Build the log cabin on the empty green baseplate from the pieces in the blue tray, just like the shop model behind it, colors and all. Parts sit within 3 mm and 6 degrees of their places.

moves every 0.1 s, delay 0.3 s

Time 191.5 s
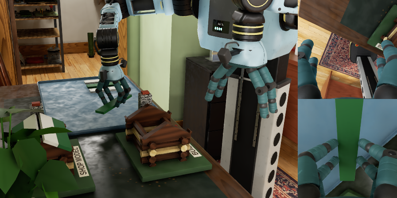C521 R466610547509600503588494453033t519477631i519526631m481525631r481476631e467540622 L543566432500600500428500570112t519566631i519434631m481434631r481566631e618523447

R518475423497471483500
R522479423496471483500
R528485424494473482500
R534492427493474483500
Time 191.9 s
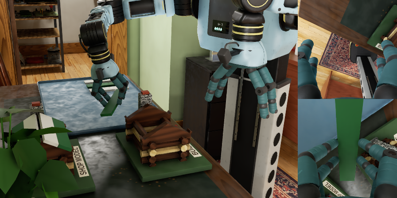C521 R468599522525596509596477483033t519477631i519526631m481525631r481476631e462541597 L543566432500600500428500570112t519566631i519434631m481434631r481566631e618523447

R538501435493478485500
R538508446494482488500
R531513463496488492500
R523514478497493495500
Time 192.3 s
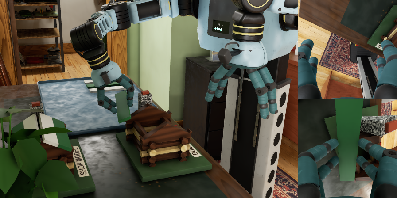C521 R477594497540590515590458513033t519477631i519526631m481525631r481476631e469542568 L543566432500600500428500570112t519566631i519434631m481434631r481566631e618523447

R512511490
hold
R501503500
hold
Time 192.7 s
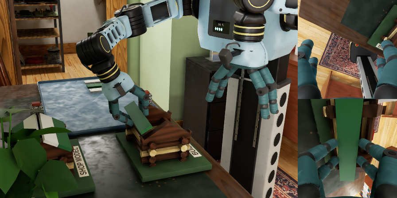C521 R487597485547586517582450527033t519477631i519526631m481525631r481476631e482544550 L544566431500600500428500570112t519566631i519434631m481434631r481566631e618523447

hold
hold
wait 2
R500500504
hold
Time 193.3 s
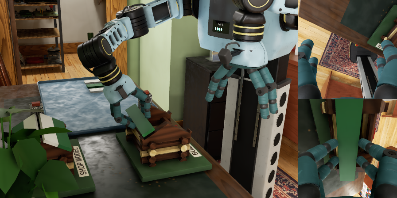C521 R488598484547587517582450528033t519477631i519526631m481525631r481476631e483545549 L544566432500600500428500570112t519566631i519434631m481434631r481566631e618523447

hold
hold
R500501502
hold
hold
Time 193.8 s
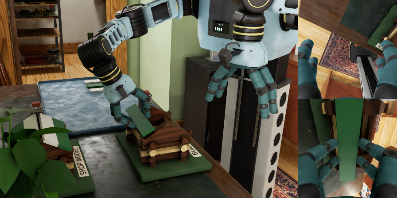C521 R488598484547587517582450528033t519477631i519526631m481525631r481476631e482545549 L544566432500600500428500570112t519566631i519434631m481434631r481566631e618523447

R501503502499498499500
R502506502498497498500
R503508502
R503508502
R501507502
R500505502
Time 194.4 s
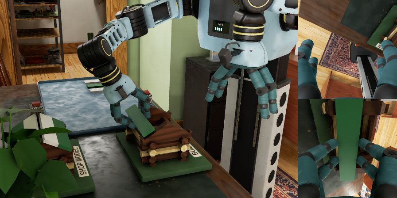C521 R488599485548586517581449530033t519477631i519526631m481525631r481476631e483545549 L544566432500600500428500570112t519566631i519434631m481434631r481566631e618523447

hold
hold
hold
Rt500502500i500497500m500495499r500504499
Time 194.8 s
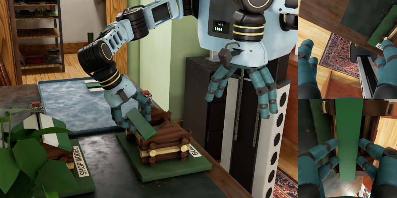C521 R488601485548586517580449531033t519477631i519526631m481525631r481476631e483546549 L544566432500600500428500570112t519566631i519434631m481434631r481566631e618523447

Rt500501500i500499500m500498500r500501500
Rt500499500i500501500m500501500r500499500
Rt500497500i500503500m500503500r500497500
Rt500495500i500505500m500505500r500495500
hold
Rt500496500i500501500m500502500
hold
R499500502r500499500
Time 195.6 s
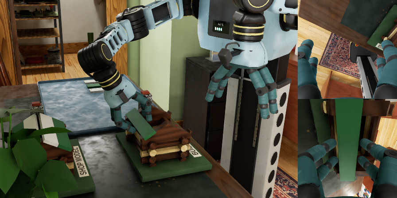C521 R488601485548586517580449531040t519473631i519530631m481528631r481473631e483546549 L544566432500600500428500570112t519566631i519434631m481434631r481566631e618523447

R496494501
R490486504500502501500e496488500
R480481519502506504500e478487520
R472480539504512507500e460488544
R468485560506517509500e451492568
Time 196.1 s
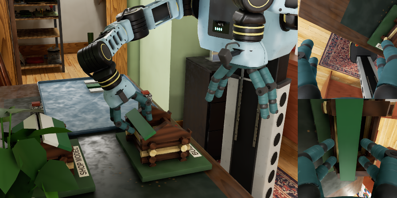C521 R488601485548586517580449531044t519470631i519530631m481530631r481471631e483546549 L544566432500600500428500570112t519566631i519434631m481434631r481566631e618523447

R469492574507521511500e453492580
R473500582508523512500
R477505585508524512500
R480509585508524511500
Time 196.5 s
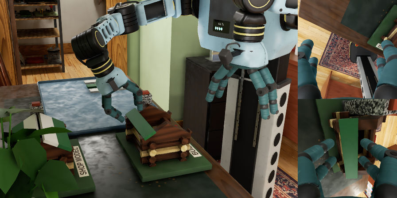C521 R480595493544589514586454521044t519470631i519530631m481530631r481471631e473543560 L544566431500600500428500570112t519566631i519434631m481434631r481566631e618523447

R482511585507524511500
R483513586506524511500
R485515586506525511500
R486516586505525510500
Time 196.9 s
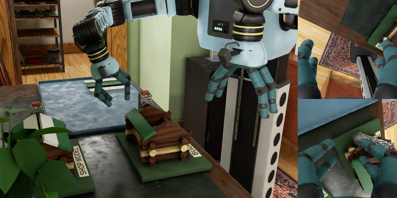C521 R471595519535593511594466494044t519470631i519530631m481530631r481471631e462542589 L544566432500600500428500570112t519566631i519434631m481434631r481566631e618523447

R487517586505525510500
R487517585504524509500
R488518585503524509500
R488518585503524509500
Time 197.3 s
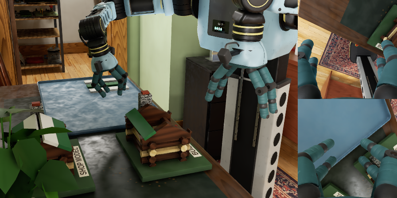C521 R466600546526596508592478467044t519470631i519530631m481530631r481471631e465539617 L543566432500600500428500570112t519566631i519434631m481434631r481566631e618523447

R489518585502524509500e550476558
R489517585502523508500e552477549
R489517584501523508500e552478540
R488518584501523508500e552479534
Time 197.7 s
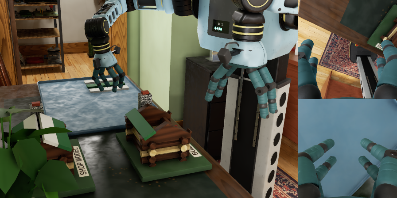C521 R461605573517598505581488442044t519470631i519530631m481530631r481471631e477533641 L543566432500600500428500570112t519566631i519434631m481434631r481566631e618523447

R488517584501523507500e547481526
R487517584500522507500e544484521
R487516583500521506500e538487516
R487516578500519506500e529494511
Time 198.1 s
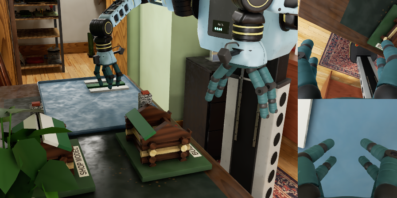C521 R457611600510600502564495423044t519470631i519530631m481530631r481471631e493525655 L543566432500600500428500570112t519566631i519434631m481434631r481566631e618523447

R488514570500517505500
R490513554500512503500
R493510537500508502500
R496507520
